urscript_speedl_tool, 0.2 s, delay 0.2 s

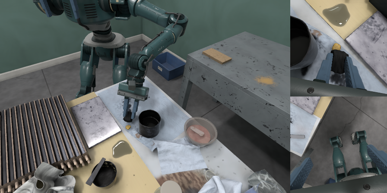R -325 199 663, 0 100 0, -98 0 19, 110. L -65 491 393, -19 83 -53, -94 0 34, 25. Camera 532, 0 70 71, 100 0 0

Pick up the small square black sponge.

speedl(in_tool([0.000, 0.000, 0.000, 0.00, 0.00, 0.00]), a=5) # right
rq_move(0) # right
speedl(in_tool([0.050, -0.010, 0.027, 0.37, 0.00, -0.54]), a=5) # left
rq_move(200) # left
